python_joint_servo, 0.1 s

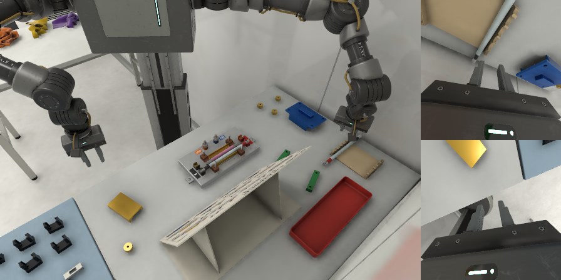R joints 97 15 -123 112 -59 -5 -24, 441 -138 123, 0 0 -100, 46 -89 0, 32. L joints 83 76 -126 71 -69 -4 -125, 257 747 72, -35 24 -90, -55 -84 -1, 30. Torso joints 882. Base. Camera 980 262 797, -68 -3 -73, -2 100 -2
right.servo_j([1.685, 0.269, -2.149, 1.960, -1.023, -0.093, -0.422])
right.gripper.move(0.032)
left.servo_j([1.453, 1.329, -2.193, 1.238, -1.212, -0.065, -2.181])
left.gripper.move(0.030)
torso.move(0.882)
base.move(0.000, 0.000, 0.000)

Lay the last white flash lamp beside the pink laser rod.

left.servo_j([1.363, 1.350, -2.134, 1.177, -1.125, -0.146, -2.469])
